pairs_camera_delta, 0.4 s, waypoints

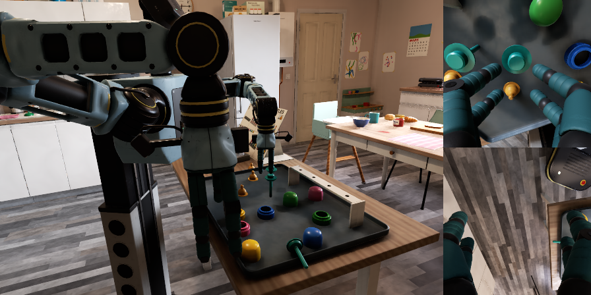R -13 97 370, 5 96 29, -16 -28 95, 112, tips 19 -66 131, 19 66 131, -19 66 131, -19 -66 131. L 163 72 985, 5 95 30, -18 30 -94, 35, tips 18 25 131, 19 -26 131, -19 -25 131, -19 25 131. Base. Camera 492, -5 -96 -29

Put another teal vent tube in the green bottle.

R: position x=+0 y=+0 z=+0 thumb thumb_x=+0 thumb_y=+0 thumb_z=+0 index index_x=+0 index_y=+0 index_z=+0 middle middle_x=+0 middle_y=+0 middle_z=+0 ring ring_x=+0 ring_y=+0 ring_z=+0 | L: position x=+0 y=+25 z=+10 rotation rx=-0.1 ry=+0.1 rz=+0.1 grip=+1 thumb thumb_x=+0 thumb_y=+1 thumb_z=+0 index index_x=+0 index_y=+0 index_z=+0 middle middle_x=+0 middle_y=+0 middle_z=+0 ring ring_x=+0 ring_y=+0 ring_z=+0 | base forward=+0 left=+0 turn_left=+0.0
